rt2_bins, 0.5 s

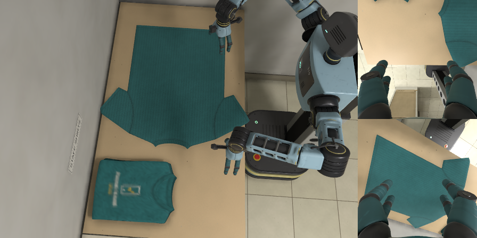R 483 -156 285, 0 0 -100, -45 89 0, 97, tips 19 -57 131, 19 57 131, -19 57 131, -19 -57 131. L 421 377 249, 0 0 -100, 0 -100 0, 112, tips 19 66 131, 19 -66 131, -19 -66 131, -19 66 131. Base. Camera 623 810 1651, 1 -38 -92, -100 -7 1

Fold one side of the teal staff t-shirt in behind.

0 117 66 92 129 128 196 68 128 132 128 128 123 128 128 123 128 128 133 128 128 128 128 128 128 128 0 128 128 128 128 128 128 128 128 128 128 128 128 128 128 128
